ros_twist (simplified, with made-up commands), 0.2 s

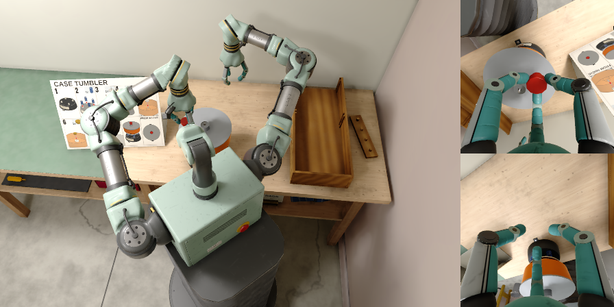R 480 -414 220, 0 0 -100, -99 12 0, 44, tips 0 -30 147, 26 15 147, -26 15 146. L 364 -125 265, 0 1 -100, 55 84 1, 29, tips 0 22 146, 20 -12 146, -19 -11 146. Base. Camera -389 191 1238, 46 -31 -83, -58 -82 -2

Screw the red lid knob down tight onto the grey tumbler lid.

right_twist: {linear: {x: 0.000, y: 0.000, z: 0.000}, angular: {x: 0.00, y: 0.00, z: 0.00}}
right_gripper: {position: 0.045}
right_thumb: {thumb_x: 0.000, thumb_y: 0.000, thumb_z: 0.000}
right_index: {index_x: 0.000, index_y: 0.000, index_z: 0.000}
right_middle: {middle_x: 0.000, middle_y: 0.000, middle_z: 0.000}
left_twist: {linear: {x: -0.032, y: -0.129, z: 0.045}, angular: {x: 0.01, y: 0.00, z: 1.54}}
left_gripper: {position: 0.015}
left_thumb: {thumb_x: 0.000, thumb_y: 0.000, thumb_z: 0.000}
left_index: {index_x: 0.000, index_y: 0.000, index_z: 0.000}
left_middle: {middle_x: 0.000, middle_y: 0.000, middle_z: 0.000}
cmd_vel: {linear: {x: 0.000, y: 0.000}, angular: {z: 0.00}}
